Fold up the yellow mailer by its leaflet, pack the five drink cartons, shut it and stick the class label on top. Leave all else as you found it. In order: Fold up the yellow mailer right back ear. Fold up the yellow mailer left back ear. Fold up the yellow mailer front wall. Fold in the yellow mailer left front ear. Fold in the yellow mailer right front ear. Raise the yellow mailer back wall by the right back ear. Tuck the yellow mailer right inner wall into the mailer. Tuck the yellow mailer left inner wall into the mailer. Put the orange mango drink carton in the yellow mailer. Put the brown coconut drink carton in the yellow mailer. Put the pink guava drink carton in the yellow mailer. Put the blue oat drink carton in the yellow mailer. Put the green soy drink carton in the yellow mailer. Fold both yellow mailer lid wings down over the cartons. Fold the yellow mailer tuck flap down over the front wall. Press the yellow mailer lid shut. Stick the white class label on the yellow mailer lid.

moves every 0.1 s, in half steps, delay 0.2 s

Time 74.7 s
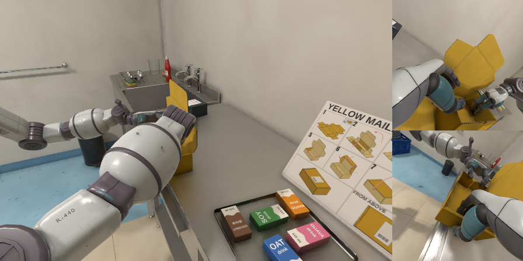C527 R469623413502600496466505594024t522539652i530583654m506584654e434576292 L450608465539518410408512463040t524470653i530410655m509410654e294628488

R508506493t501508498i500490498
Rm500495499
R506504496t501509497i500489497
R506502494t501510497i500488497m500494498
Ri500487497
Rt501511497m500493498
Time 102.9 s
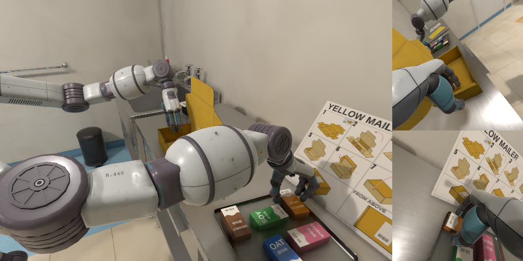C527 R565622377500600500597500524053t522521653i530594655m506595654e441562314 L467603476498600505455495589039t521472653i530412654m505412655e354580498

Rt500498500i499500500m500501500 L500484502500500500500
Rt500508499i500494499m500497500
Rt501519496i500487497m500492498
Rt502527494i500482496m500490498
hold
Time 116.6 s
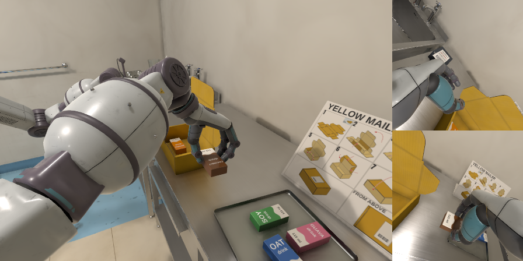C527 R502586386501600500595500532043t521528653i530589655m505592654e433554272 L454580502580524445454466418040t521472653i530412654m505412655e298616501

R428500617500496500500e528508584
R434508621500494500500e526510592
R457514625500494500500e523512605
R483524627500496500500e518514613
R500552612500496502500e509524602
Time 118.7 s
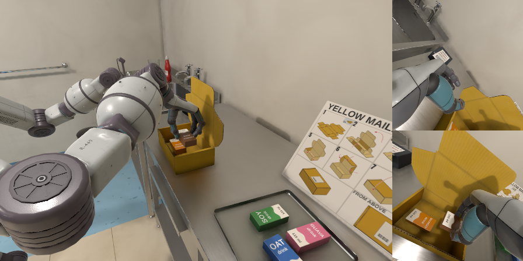C527 R485604437500600500592500538043t522528653i530589655m505591654e440566314 L454580502580524445454466418040t521472653i530412654m505412655e298616501

R500570498e490530497
R498546500e492522499
R498524500e496512498
Rt502526494m501493498e500504498
hold
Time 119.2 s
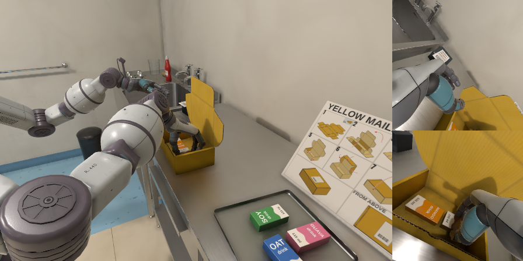C527 R485623437500600500592500539043t522528653i530589655m505591654e438573313 L454580502580524445454466418040t521472653i530412654m505412655e298616501

hold
Rt501520496i500485497m500495499
Rt500507499i500495499m500498500
Rt500500499i500501500m500501500
R500496500t500500499
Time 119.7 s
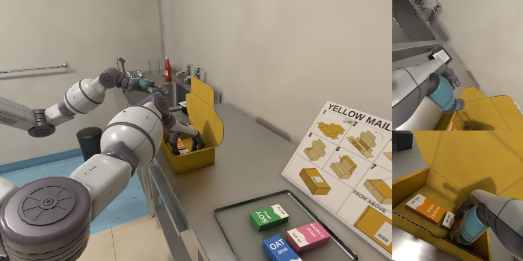C527 R485623437500600500592500538043t522527653i530589655m506591654e438573313 L454580502580524445454466418040t521472653i530412654m505412655e298616501

R500468500t500500499i500501500m500501500
R500428500t500500501i500501500m500501500
R500390500t500498500i500503500m500503500e514448501
R497376492500504500500t500493500i500506500m500507500e516438499
R495382462500516500500t500492500i500507500m500508500e513444481
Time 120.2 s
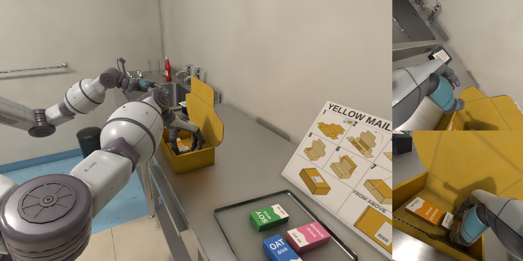C527 R485613437500600500592500538047t522525653i530591655m506593654e439567313 L455580502580524445454466418040t521472653i530412654m505412655e298616501

R491406428500528502500m500505500e507458459
R501434396498540502500m500501500e500472444
R518456380498550502500m500499500e496480440
R550478384498554500500e495486450
R579492396498554500500e496490468
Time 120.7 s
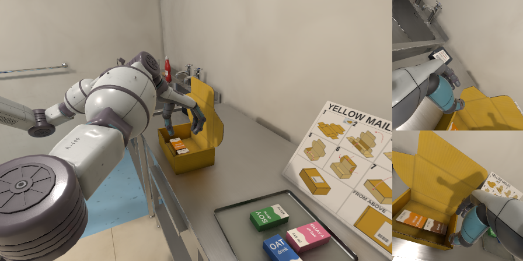C527 R484587420500600501599500516062t522517653i530599655m506600654e441557302 L454580502580524445454466418040t521472653i530412654m505412655e298616501

R596500405498552502500e499490482
R602502411498550502500e501490492
R604502409498550500500e502490500
R602500407498550498500e502490504
R602500407498550498500e505486512
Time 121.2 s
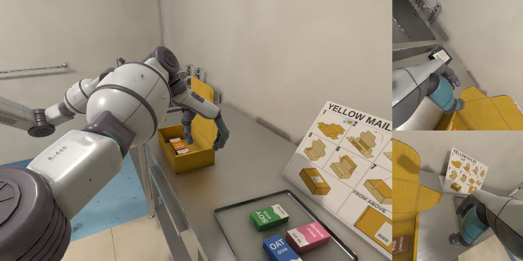C527 R507585393499600501595501468062t522517653i530599655m506600654e440554296 L454580503580524445454465418040t521472653i530412654m505412655e298616501

R602504409496552498500e506486522
R604502411498552498500e508484532
R604504411498550498500e509480541
R600504413498548498500e510478551
R595500417498546496500e510472563
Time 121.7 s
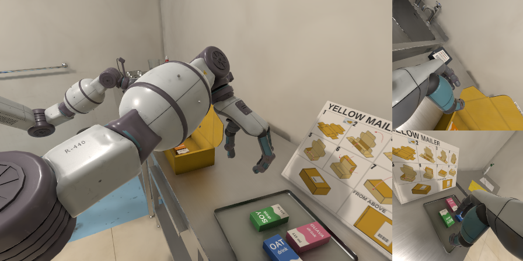C527 R534585369498600501570502429062t522517653i530599655m506600654e442550303 L454580502580524445454466418040t521472653i530412654m505412655e298616501

R576502433496538496500e507474566
R557500450496528496500e502476558
R545502461498522496500
R544502463498520496500
R540502465498518496500
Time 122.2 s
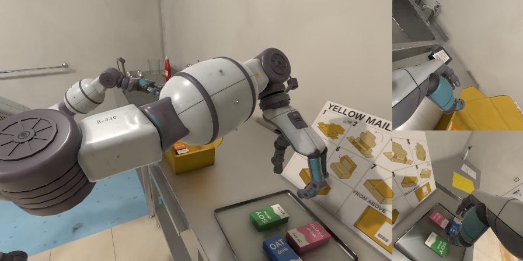C527 R554585351498600501542502409062t522517653i530599655m506600654e444542320 L454580502580524445454466418040t521472653i530412654m505412655e298616501

R526500476498512496500
hold
hold
hold
hold
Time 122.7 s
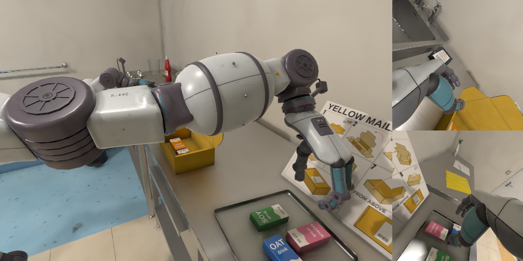C527 R561585346500600501532501405062t522517653i530599655m506600654e443538331 L454580503580524445454466418040t521472653i530412654m505412655e298616501

hold
R508544503501500492500
R514588505505502484500
R518612503507502481500
R518606503507500481500
